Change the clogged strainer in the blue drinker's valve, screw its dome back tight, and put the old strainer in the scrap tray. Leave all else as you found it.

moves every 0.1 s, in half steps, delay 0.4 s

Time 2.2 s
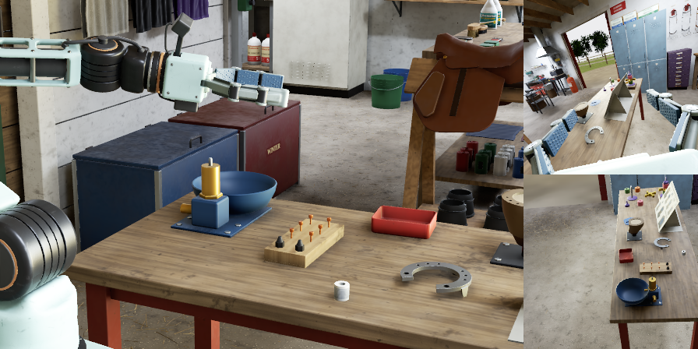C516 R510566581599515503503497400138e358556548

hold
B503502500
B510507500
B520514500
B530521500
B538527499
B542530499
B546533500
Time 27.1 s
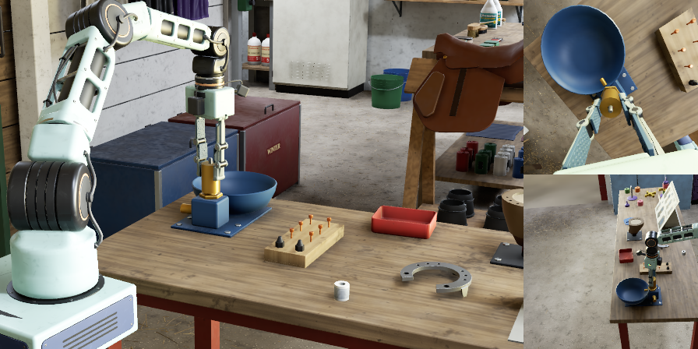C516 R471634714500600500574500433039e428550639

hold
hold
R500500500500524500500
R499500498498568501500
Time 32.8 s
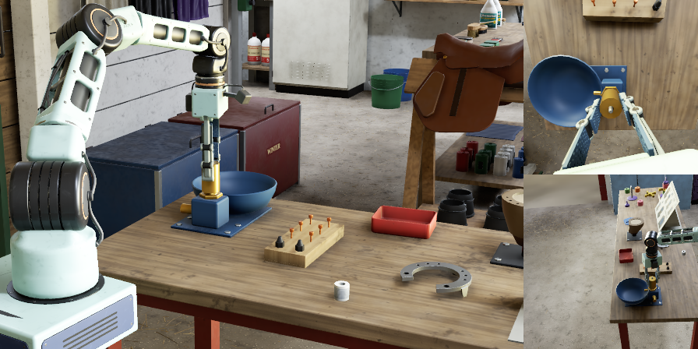C516 R471634714500600499494499400040e423553642

R500494500501460502500
hold
hold
hold
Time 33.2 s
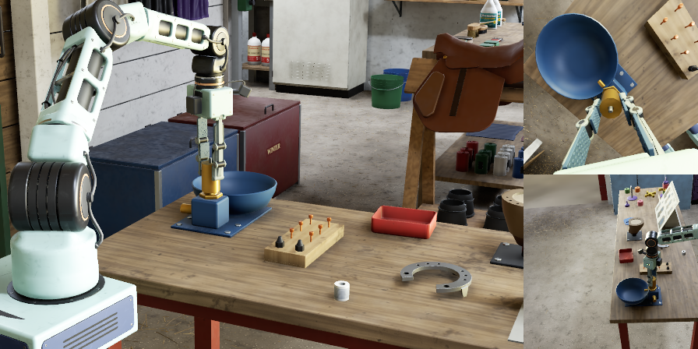C516 R471634714501600500567499426040e427551640

R500472500e493498500
R500446500
R497422499
R501414497
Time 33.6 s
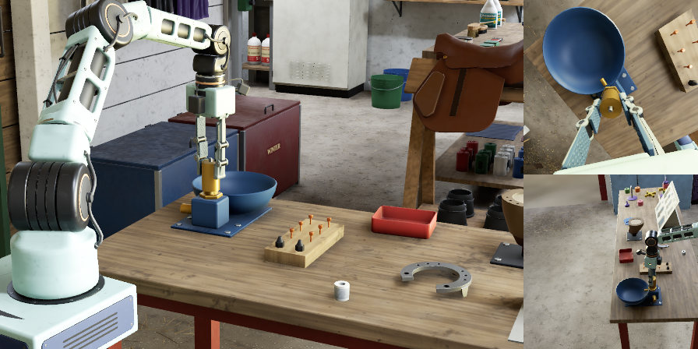C516 R471634714500600500574500433040e428550639

R504410491500504500500
R507424481500508500500
R518480456500514500500
R525542433500518500500e478460464
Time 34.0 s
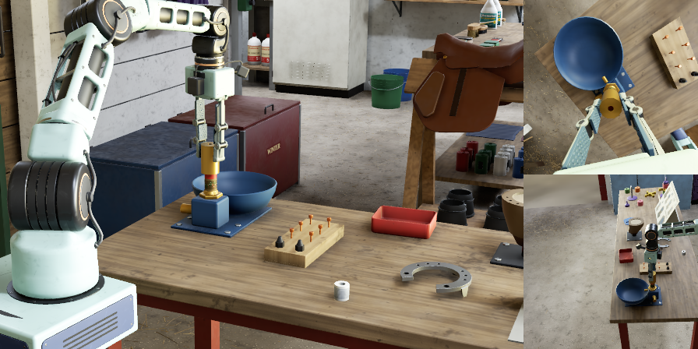C516 R471624714500600500574500433040e428548638

R527574425500518500500e475464466
R525580429499516498500e488472472
R524582432497514499500e505476474
R523582434498516501500e519480474
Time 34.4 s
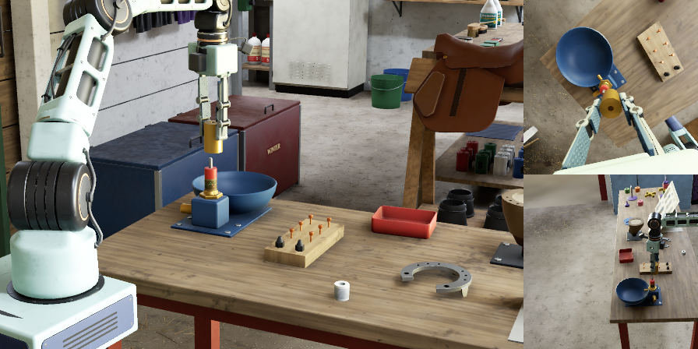C516 R474612707500600500568500427040e429543633

R522586435500516500500e523486479
R518586437500516500500e524492485
R514580450500514500500e525498494
R510570463500512500500e526504501
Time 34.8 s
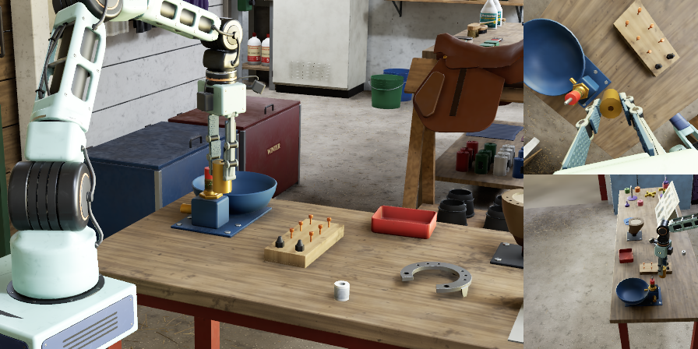C516 R479630692500600500559500419040e427536626

R504552484e525506503
R501534495499502498500e518508506
R500516500
hold
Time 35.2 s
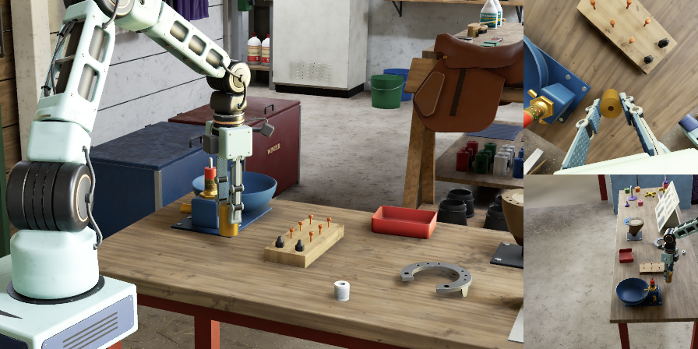C516 R483649680500600500549501413040e432534623

hold
R499504498500500500520
hold
hold
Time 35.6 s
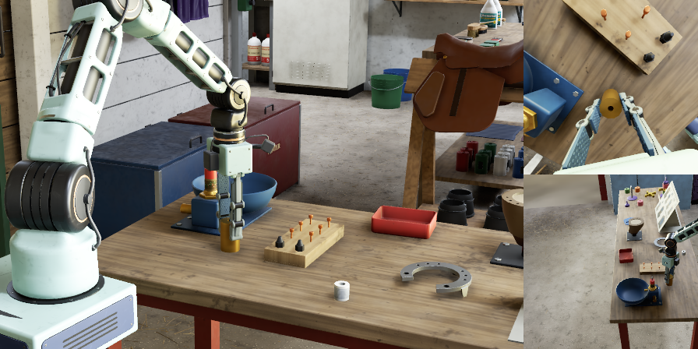C516 R483655678501600500548500412040e436535624

hold
hold
hold
hold
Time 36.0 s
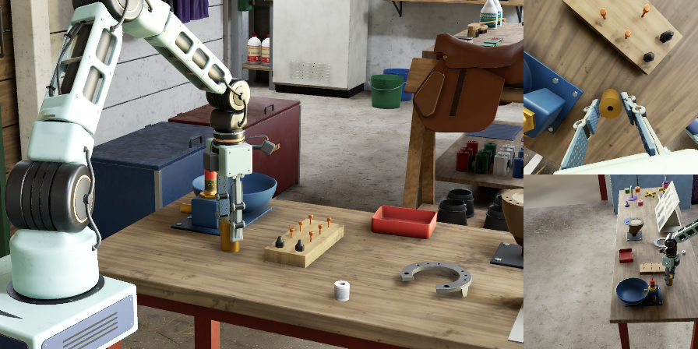C516 R483656678501600500547500412053e436535624

hold
R500476500
R498452501
R499440503507494496500
R499442505514488492494
R493446511518484487500
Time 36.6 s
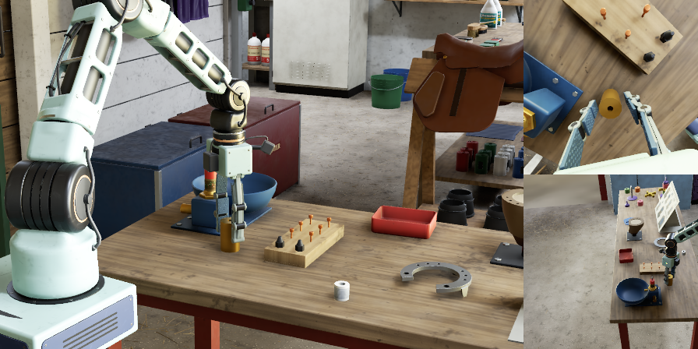C516 R483655678501600500548500412060e435535624

R489454521520480483500
R484462528519478481500
R485464533520478479500
R480466536520480479500
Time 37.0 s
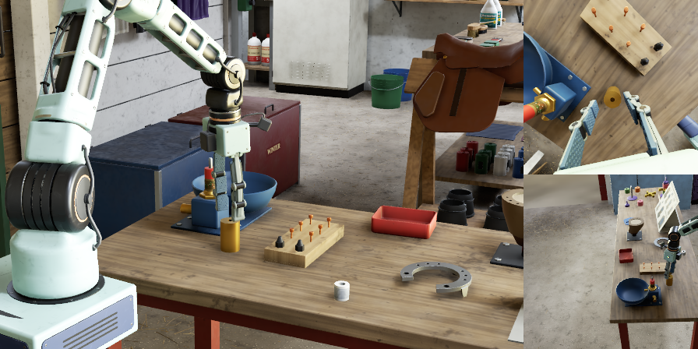C516 R483643679505600507553504415055e433529616

R476466538521480480500
R476466541521478480500
R474468539521478480500
R473468537522480482500
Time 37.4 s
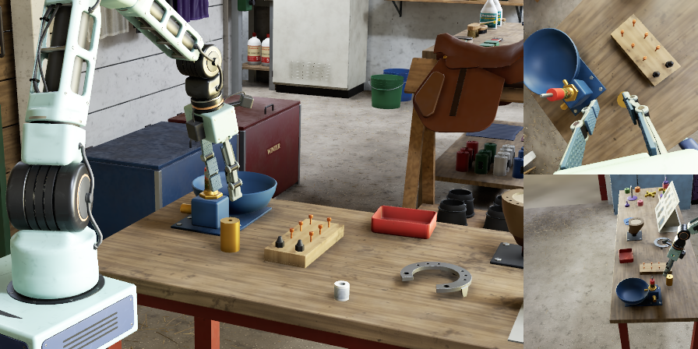C516 R480634685517596524567507426054e428523606

R473468537522480482500e500490469
R474472534522478482500e505492474
R478478532523478484500
R478492530522480482500
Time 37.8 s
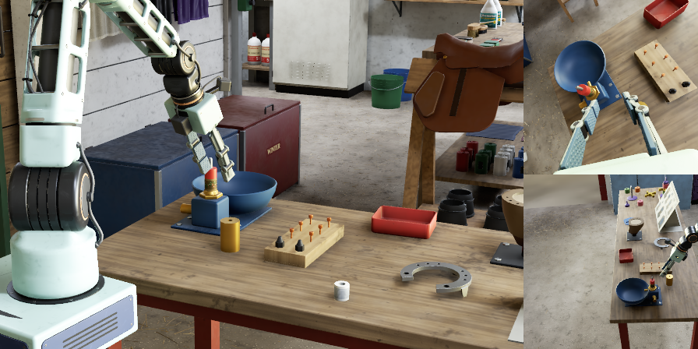C516 R474627694525587542579507439054e424520598

R484506524520482483500
R490516518517484485500
R500516507513490490500e470510528
R499510503506496494500e476506519
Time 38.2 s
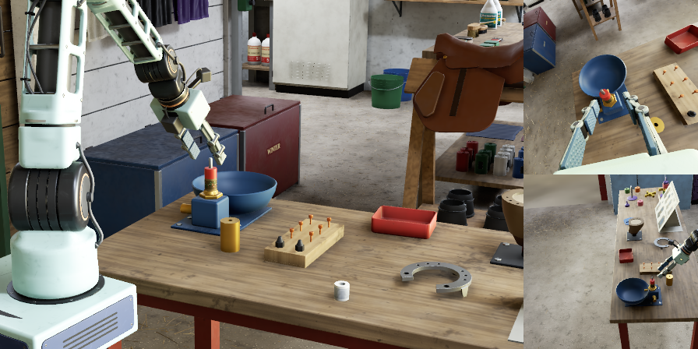C516 R469622701528577558587505452054e424518593

hold
hold
R500500500500500500500
R501502502
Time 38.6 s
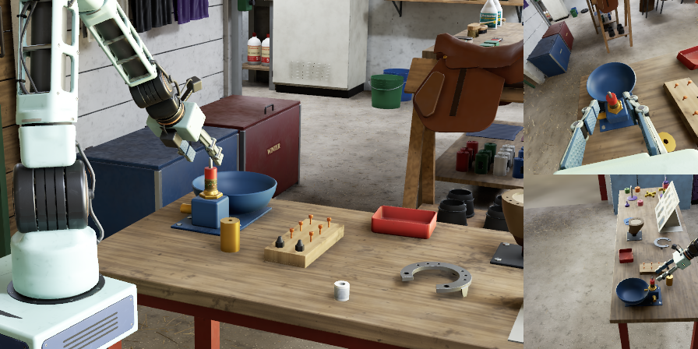C516 R468624705528565570593501462054e419519597

R503512510
R507524519
R510530524
R513530525
R509524523
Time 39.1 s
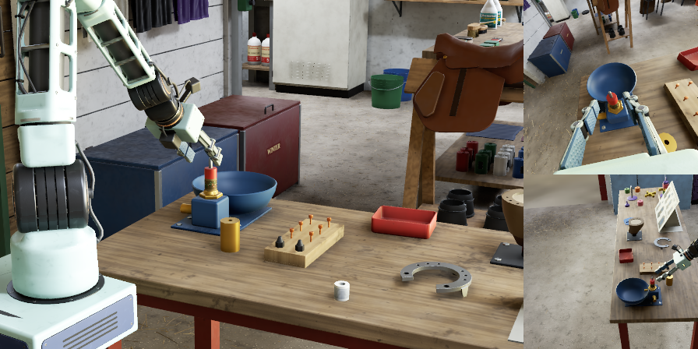C516 R467625705529565571593500462054e418520598

R507518519
R505510511
hold
hold
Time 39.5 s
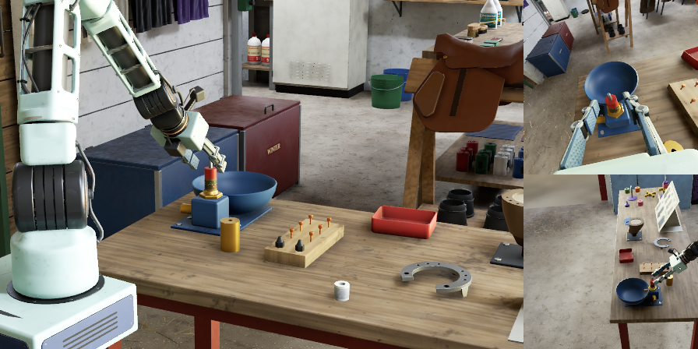C516 R469631710529565571593500462054e418523607

R499498498500500500469
hold
R500500500
hold
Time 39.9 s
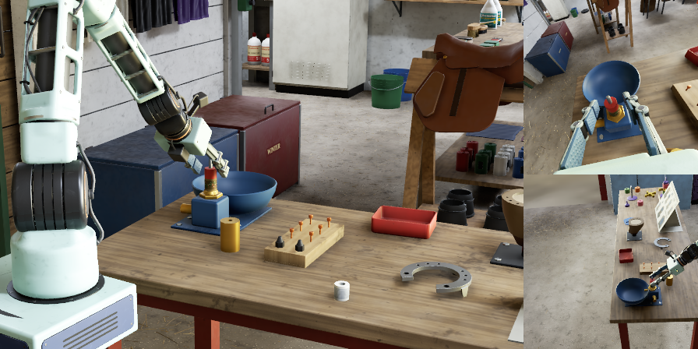C516 R470633712529565571593500462054e418525610

hold
hold
hold
R500500500500500500495
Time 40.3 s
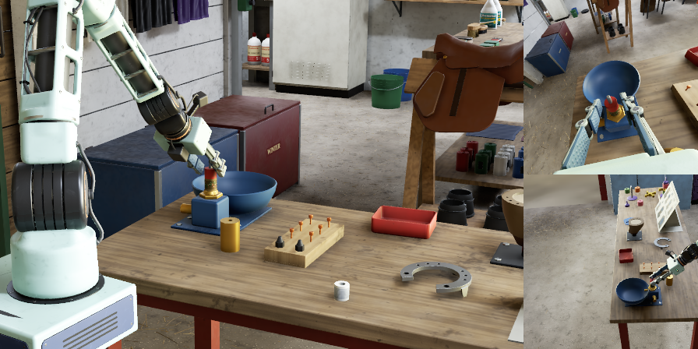C516 R470633712529565571593500462036e418525610

hold
hold
hold
hold
R500478500
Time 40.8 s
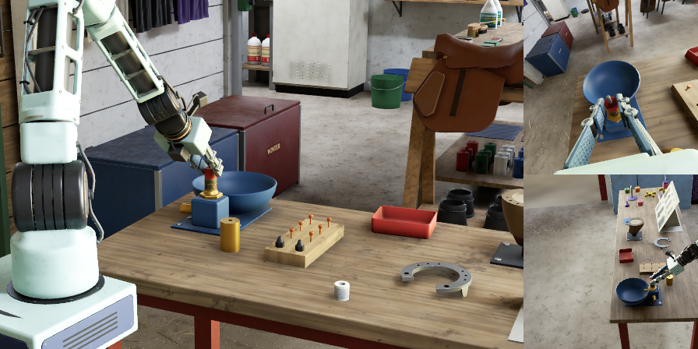C516 R470633712529565571593500462026e418525610

R499456498
R488456488504496502500
R472476477508494505500
R457512463511492507500
R445548456511490507500
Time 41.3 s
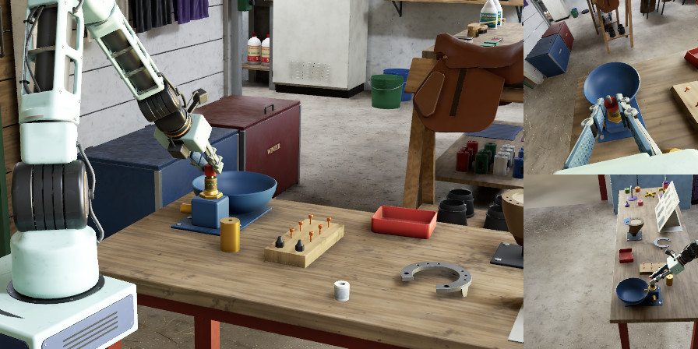C516 R470632712529565571593500463026e419524609

R445574456507490503500
R448584461499490498500
R457592468492490495500
R465592477490490495500
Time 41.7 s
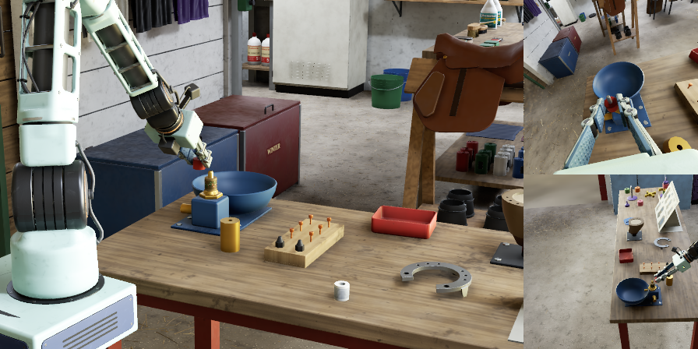C516 R463628706523561576594506467026e419521601

R475584485490490495500
R485572490492492495500
R494552494e496534544
R499534498497498499500e500524528
